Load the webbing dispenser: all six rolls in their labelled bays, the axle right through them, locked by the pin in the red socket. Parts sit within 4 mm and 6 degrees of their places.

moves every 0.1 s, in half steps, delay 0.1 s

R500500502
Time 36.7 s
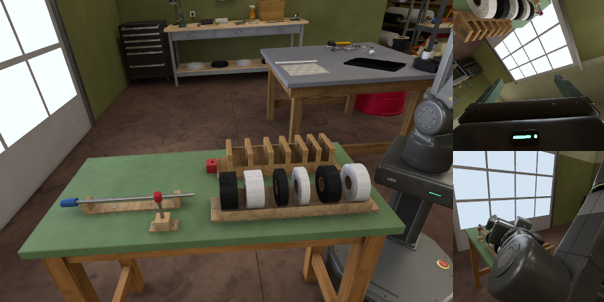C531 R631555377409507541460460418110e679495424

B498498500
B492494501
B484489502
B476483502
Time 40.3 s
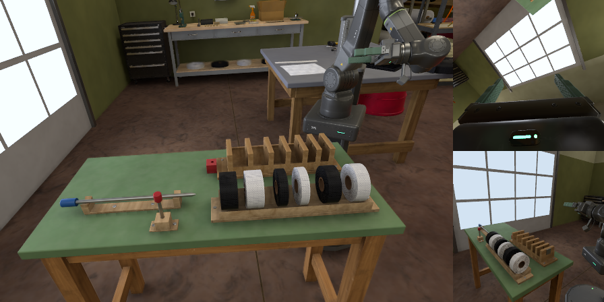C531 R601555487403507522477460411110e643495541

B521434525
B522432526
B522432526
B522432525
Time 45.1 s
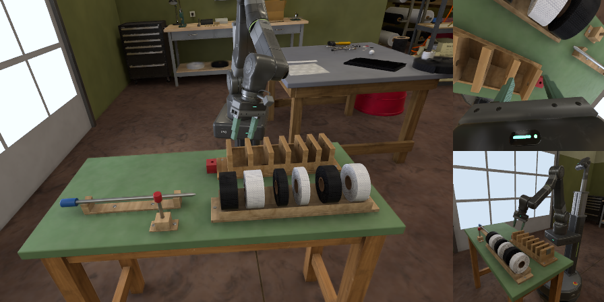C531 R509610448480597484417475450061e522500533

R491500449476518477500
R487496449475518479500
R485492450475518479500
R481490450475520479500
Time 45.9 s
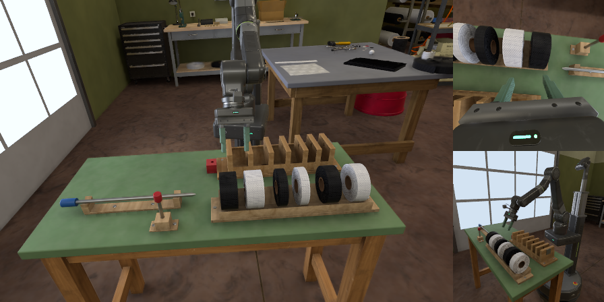C531 R502608426500589454402491482061e516502528

R472488446478518486500
R477498441482514488500
R487508449489508494500
R495510462
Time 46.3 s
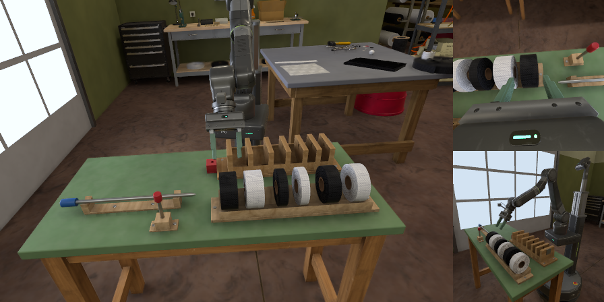C531 R497606413503580441400500495061e513505523

R499506482498500500500
hold
hold
hold
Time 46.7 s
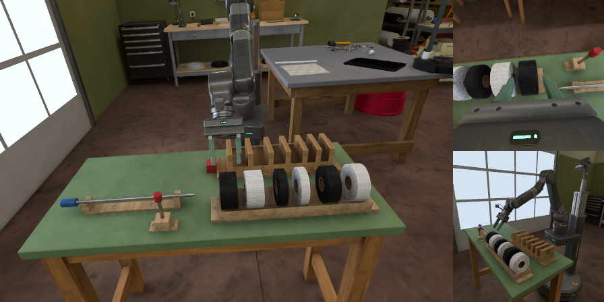C531 R497608409503580440400500496061e512508519

hold
hold
R502498502
R501496504
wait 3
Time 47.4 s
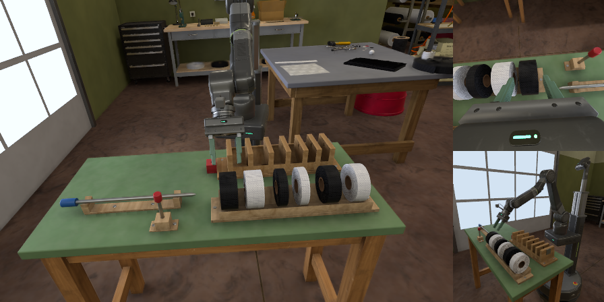C531 R497607410503580440400500496061e513507519

R501512494
R501528486
R501538482
R501538482
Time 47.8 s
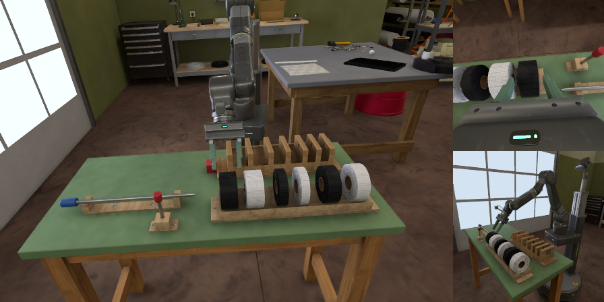C531 R497612407503580440400500496061e513509517

R501532486
R500522490
R501512496
R500502500
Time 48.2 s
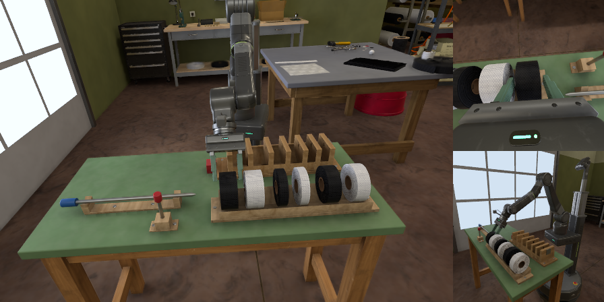C531 R497618404503580440400500496061e513514511

hold
hold
R500498502500500500482
hold
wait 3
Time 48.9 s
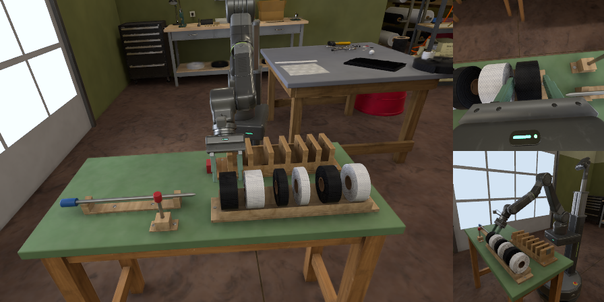C531 R497619404503580440400500496055e513514510

hold
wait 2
R499486508500500500490
R499468518
R500444531
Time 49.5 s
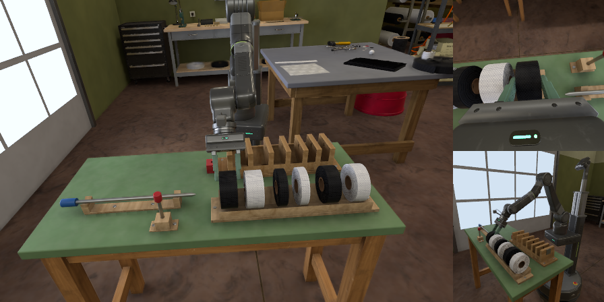C531 R497617405503580440400500496050e513513511

R500424543
R505422560502500500500
R512432578504500499500
R519450591506500499500
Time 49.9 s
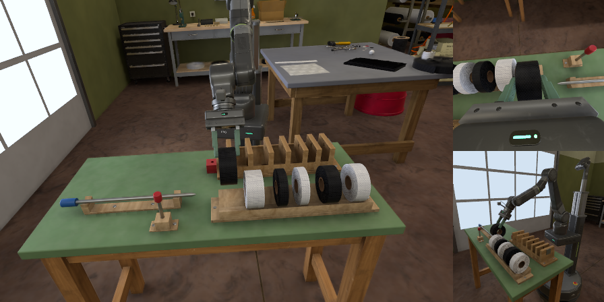C531 R498602416503581441400500496050e513504524

R526470601508500500500
R529484605510500500500
R531488606510500500500
R526494601510500502500
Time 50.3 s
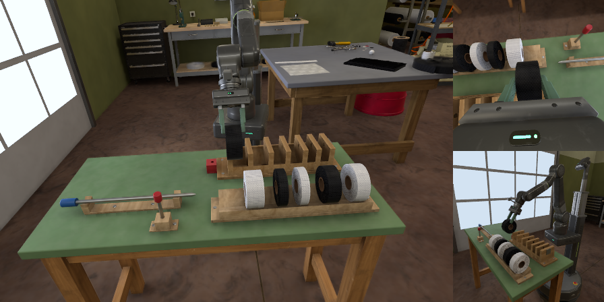C531 R503596438503584446400500496050e515496543

R519502593
R512508576504500499500
R504510554
R500508531
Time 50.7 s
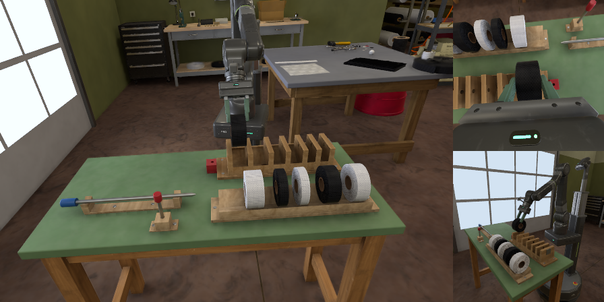C531 R507596456502586450400500496050e515492559

R500504512
hold
hold
hold
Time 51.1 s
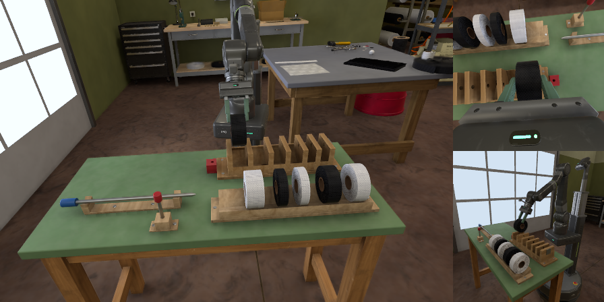C531 R507598459502587450400500496050e515491562

hold
R502504500500498502500
R502510500
R500516500
R500522502
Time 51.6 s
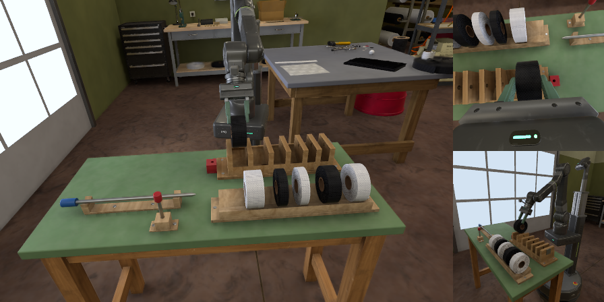C531 R507599459502587450400500495050e515492561

R500530502
R500534500
R500538502
R500542502
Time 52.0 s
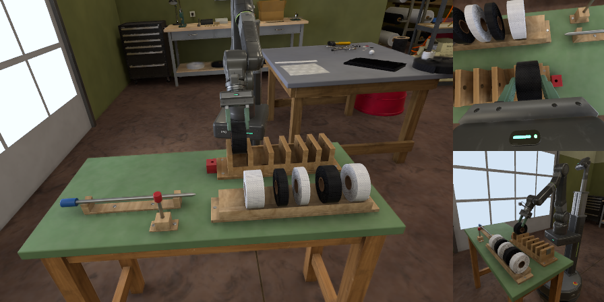C531 R507607458502587450400500495050e515493556

R500542502
R500540502
R500532502
R500524502
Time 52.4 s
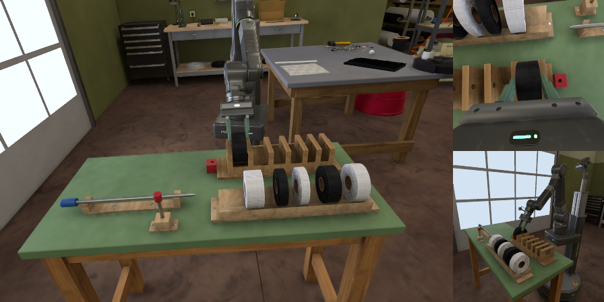C531 R507616459502587450400500495050e516495548

R500512502
hold
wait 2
R500498502500500500511
hold
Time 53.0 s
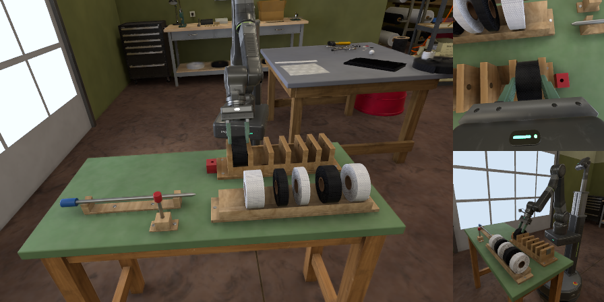C531 R507619459502587450400500495050e516496544

hold
hold
R501492494
R502478478
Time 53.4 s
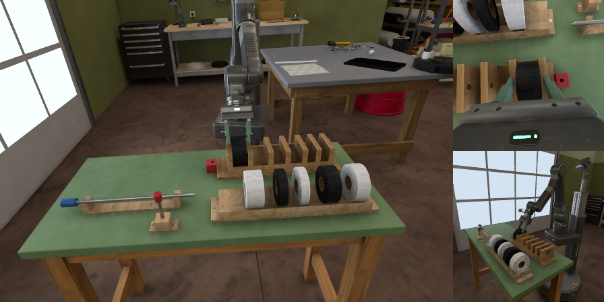C531 R507619459502587450400500495061e516495545

R503462460
R505452440498500500500
R509456422496500499500
R515470409494500499500
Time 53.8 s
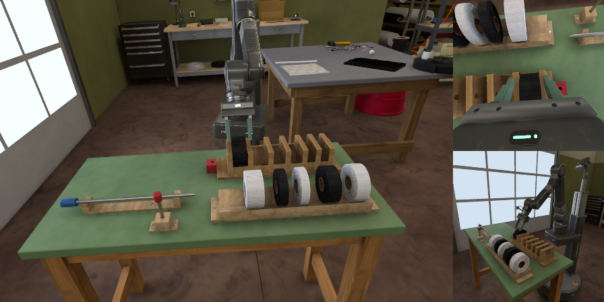C531 R508611450502586450400500495061e517496544

R520486402490500500500
R523496399488500500500
R522502402488500500500
R519502412490500500500
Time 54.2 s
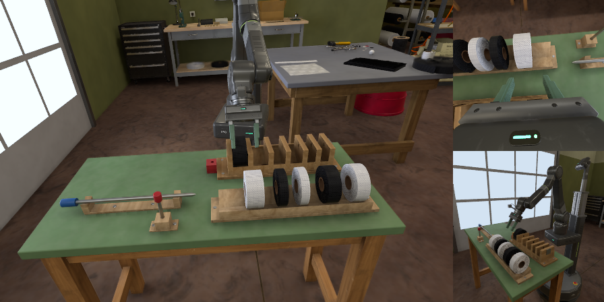C531 R512607428502583444400500495061e519500532

R513500429492500499500
R507500450
R501498474
R500498490
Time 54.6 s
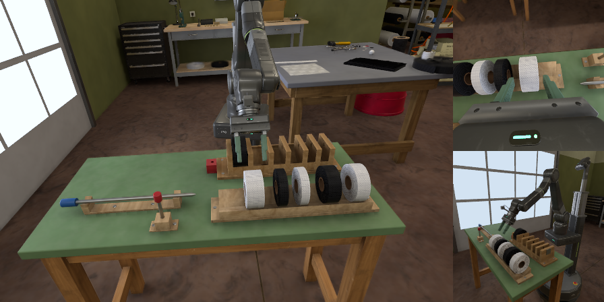C531 R515608412503580440400500495061e520506521

hold
R500498502
hold
R498504500
R500518492
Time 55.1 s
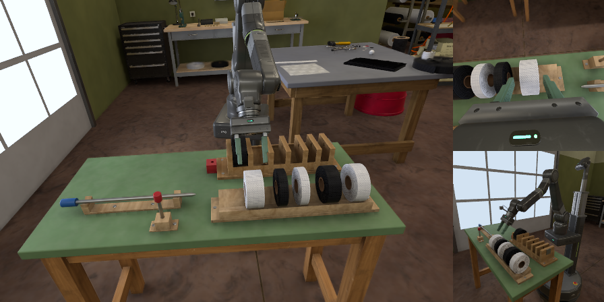C531 R515608410503580440400500495061e521507520

R501530486
R499536482
R499534484
R500528488
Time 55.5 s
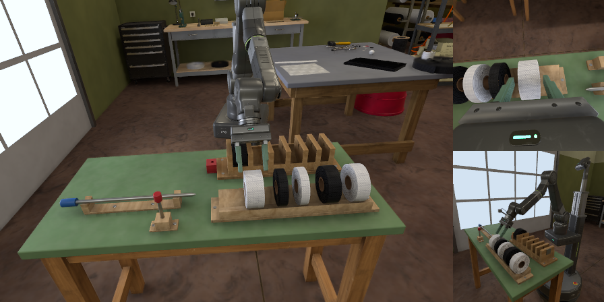C531 R515614407503580440400500495061e521511515

R499516494
hold
hold
R500498502
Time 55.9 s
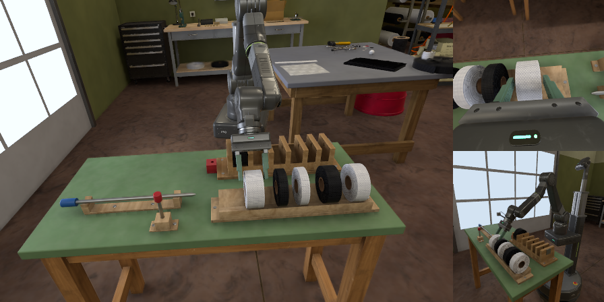C531 R515619405503580440400500495061e521513512

hold
R500498502498500500482
hold
R500498502
hold
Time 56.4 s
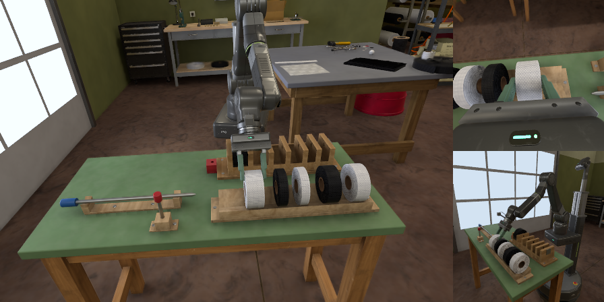C531 R515619405503580440400500495050e521513512

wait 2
R499488506
R499468516500500500490
R500444531
R500424545
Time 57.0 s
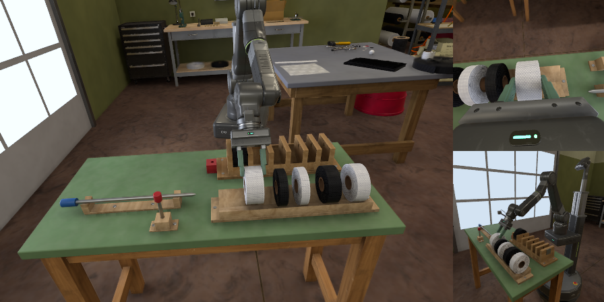C531 R515614407503580440400500495050e521511514

R505422562502500500500
R512432578506500501500
R519450591506500501500
R524470600508500501500
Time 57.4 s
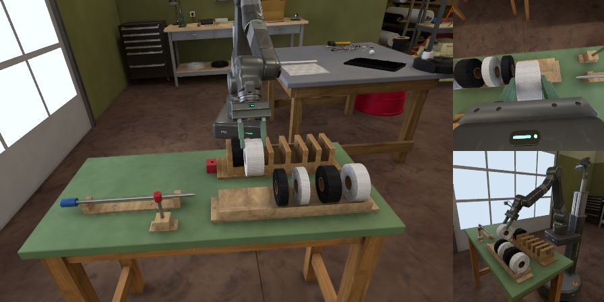C531 R517599422503581442400500495050e520501530

R527484605510500500500
R529488605510500500500
R525494602508500500500
R517502595506500499500
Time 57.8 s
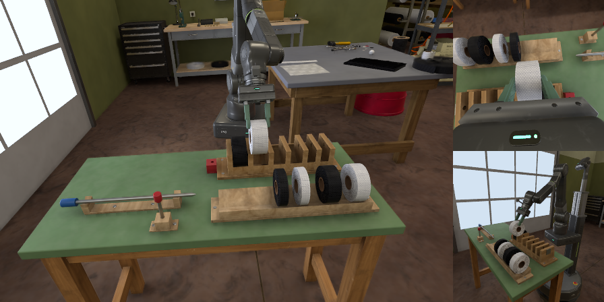C531 R523596444502585447400500496050e520494549

R510508577
R504510554502500500500
R501508529502500500500
R500504510
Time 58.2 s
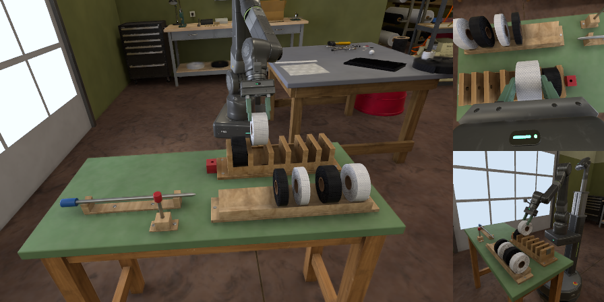C531 R524597459502586449400500496050e518491562

hold
hold
hold
R500502502
R500508500
